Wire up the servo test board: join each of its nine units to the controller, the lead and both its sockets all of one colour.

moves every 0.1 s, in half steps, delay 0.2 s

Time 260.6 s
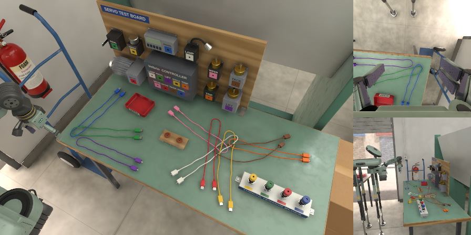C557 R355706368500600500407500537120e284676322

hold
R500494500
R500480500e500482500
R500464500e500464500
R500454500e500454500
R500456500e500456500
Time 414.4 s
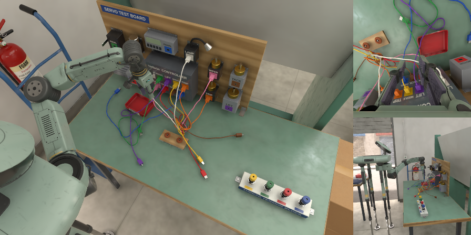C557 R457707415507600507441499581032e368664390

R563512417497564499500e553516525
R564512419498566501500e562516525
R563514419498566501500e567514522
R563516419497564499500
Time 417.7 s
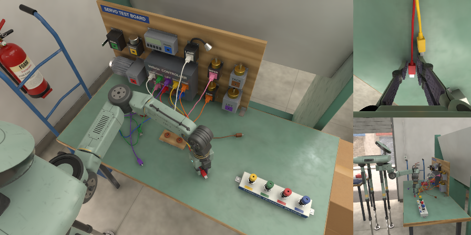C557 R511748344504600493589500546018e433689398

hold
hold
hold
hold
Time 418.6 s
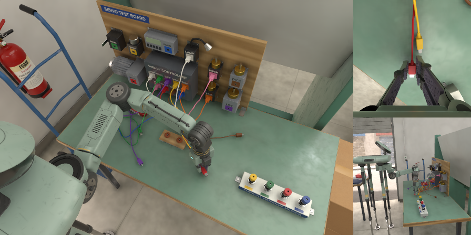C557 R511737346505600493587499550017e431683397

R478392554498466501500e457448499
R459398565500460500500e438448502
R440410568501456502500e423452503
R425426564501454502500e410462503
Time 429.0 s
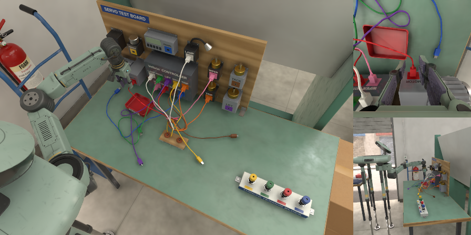C557 R421721445505600508415500553032e349677385

R565464402498554501500e511488504
R580476406498558501500e526490516
R588486411498562501500e540496527
R584492422497560499500e547502530
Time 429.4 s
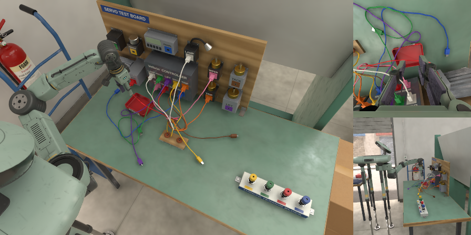C557 R434712424507600506442499581032e350673384

R584498427497562499500e553506534
R581500430498562501500e558506536
R581504430498562501500e564506535
R582508432497562499500e571510534
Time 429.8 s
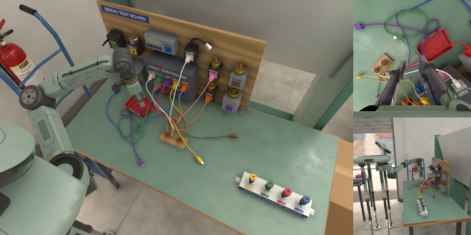C557 R449711410508600503478499597032e361674391

R581508435499560498500e574512532
R582510432499560498500e584510529
R583514429500560500500e587510526
R585518428500560500500e594512522
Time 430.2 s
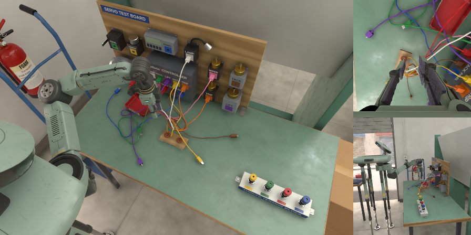C557 R467713395508600498523500597032e377675398

R588522427499560498500e603514518
R592526425499560498500e606516512
R590534426499554498500e607518504
R592544425499552498500e611524498
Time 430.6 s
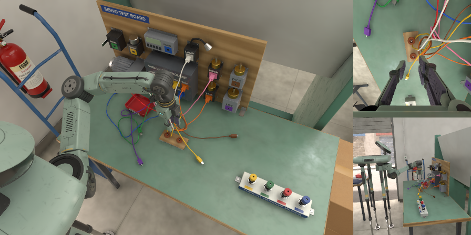C557 R488718377506600494568500573032e399678402

R582558432499542498500e597528494
R566566444500532500500e579534492
R543564465499518498500e547528495
R521554483499508498500e520526499
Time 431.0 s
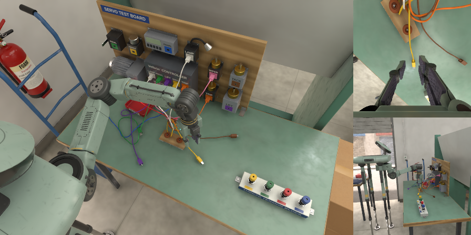C557 R506729362503600492588501547032e421684400

R505528497
R500508500
hold
R500500500
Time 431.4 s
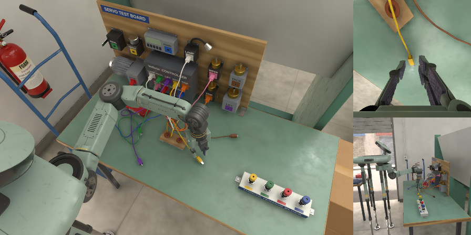C557 R509737360503600492590501544032e424687400

R497504499500494500514
R485524492502472499500
R474542484502454499500
R478546487500466500500
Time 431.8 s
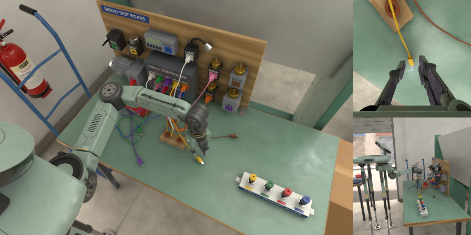C557 R507739359504600493586500552039e423688401

R490536494
R494522496500498500500e492502502
R493504495e494494501
R489492492
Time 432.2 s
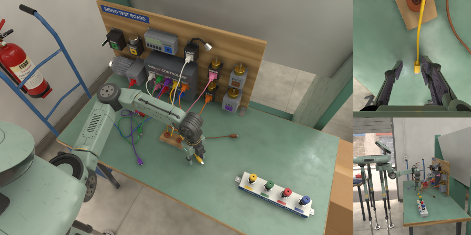C557 R504747357506600494577500564046e420690401

R488492490
R488494490
R492492493
R496482497
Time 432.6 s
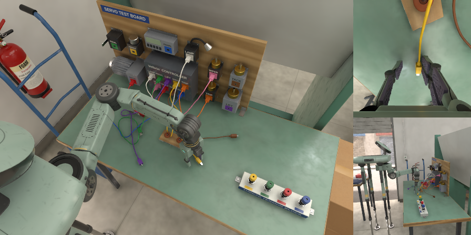C557 R502746356506600494577499564046e418690402

R505470502500500500486
R516458505
R522452504
R517468503e511478495
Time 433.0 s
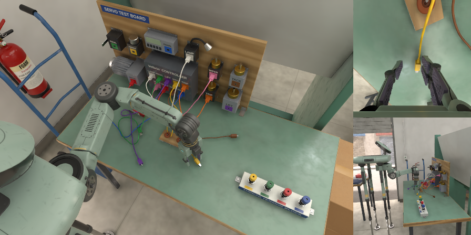C557 R502740355506600494577499564044e419687401

R505490502
hold
hold
hold
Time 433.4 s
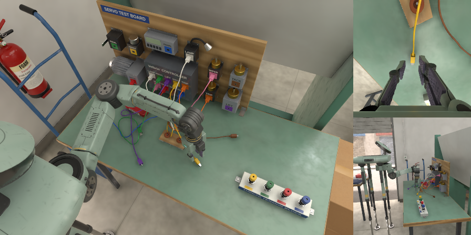C557 R505735356506600494577499564032e421684400

hold
R504512496513502512497
R509524491527506522497
R513530489534508528497
R510530493533508526500
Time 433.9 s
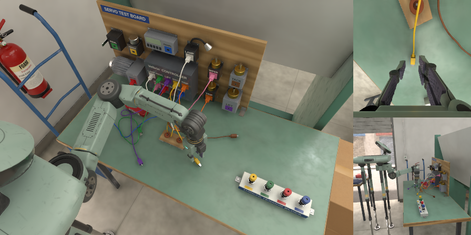C557 R506738355498600503578500563029e429681398

R505532497524504517500
R504530498511502508471
R502520499504502503500
hold
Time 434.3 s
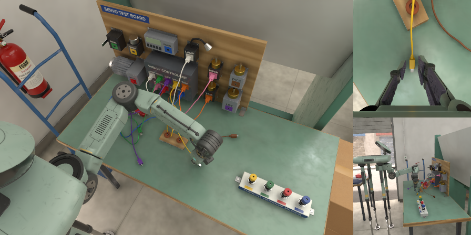C557 R507744354484597521580500560026e442679392

hold
hold
hold
hold
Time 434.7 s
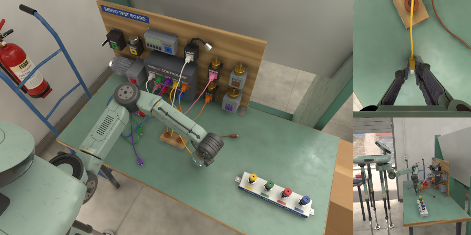C557 R507745354484596521580500559014e442680391

hold
R524494495504498491500e511486490
R547488492508498480500
R556486492513498469500
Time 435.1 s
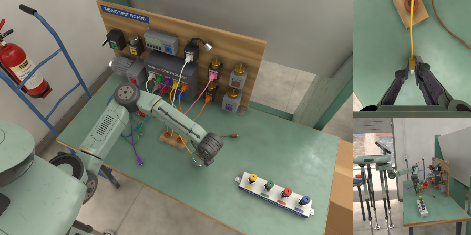C557 R511745353488597523580495560013e443679391

R551490495518498460500
R547494496521498453500
R547494495522498451500
R545496495523500453500e504484491
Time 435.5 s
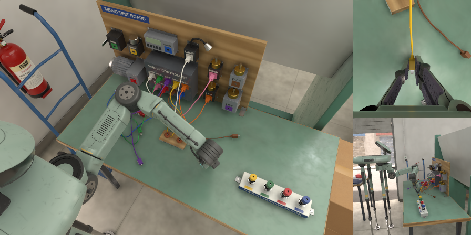C557 R520743353512593534574469559013e444676389

R545496495524500454500e513486487
R545496495525498456500e523494484
R545498495523498457500e530502483
R547500492521498461500e537508479
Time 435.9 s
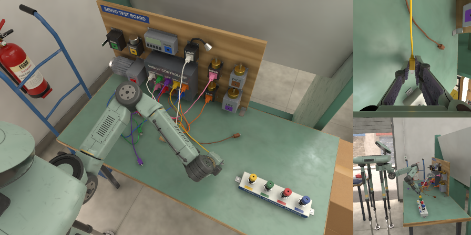C557 R530742352541576550557436551013e447673387

R542502495518500469500
R511510508512500483500
R478520522504500494500
R465526524
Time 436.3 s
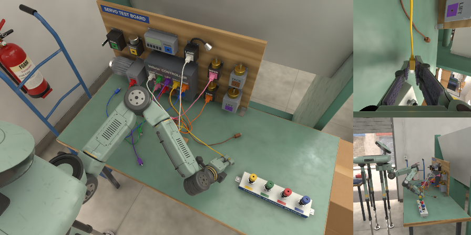C557 R538743351556558559540419542013e453675383

R469522518500500500513
R485510510
R496500506
R498496501
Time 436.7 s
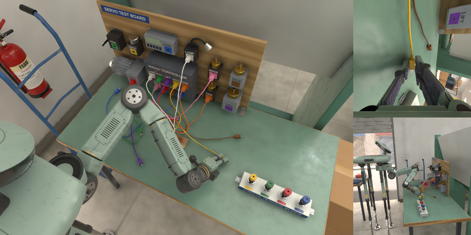C557 R532747355557557559539418542020e448677387

R496498496
R491498491e503494496
R490498489497500504506e499492498
R495496498479500517500e475490513
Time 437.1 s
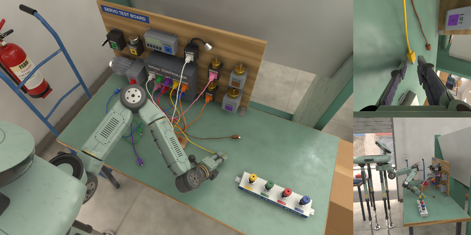C557 R530746354556558559540418542026e448676387

R500492509461502533500
R502488513451502540500
R504488512448502539500
R503492510448504539500
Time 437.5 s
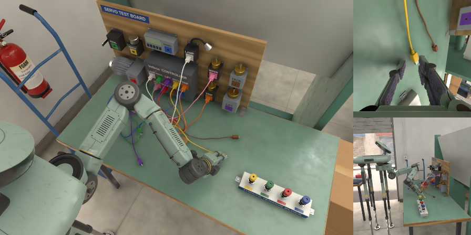C557 R530744355542580542555440559032e441675391

R501492511448504539500
R503492514450502539500e511536504
R503494514454502537500e522532496
R502498508471502523500
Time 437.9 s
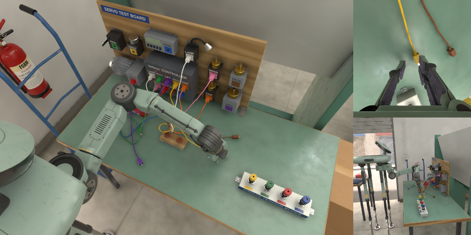C557 R531742358516598506567484572032e439682394

hold
hold
hold
R500498509502476499500
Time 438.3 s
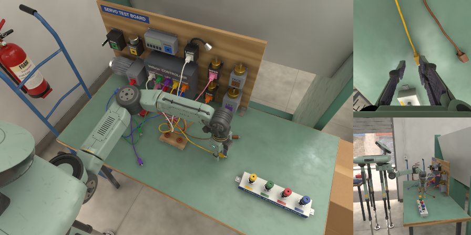C557 R531742359506600493569501573032e442685393

R499496516500452500500
R499496521500444500500e490488503
R501500520500452500500e494488501
R500518513500472500500e496500502
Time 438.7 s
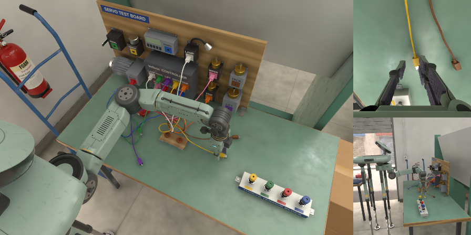C557 R531741362508600496546500589032e441684393

R500534504e497512504
R500532500
R500522500500500500468
hold
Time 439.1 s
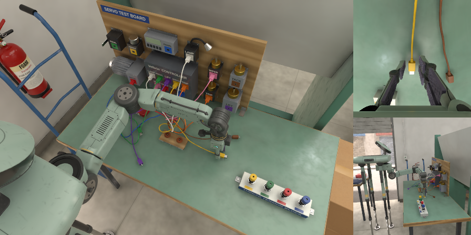C557 R531747364508600497534500594032e440685394

R500504500
hold
hold
hold
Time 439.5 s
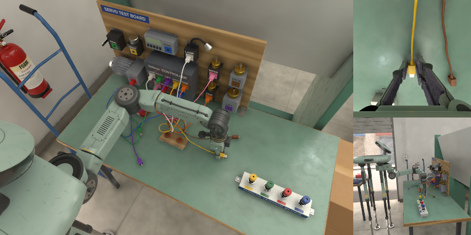C557 R531748364508600497534500594018e440686394

hold
hold
hold
hold
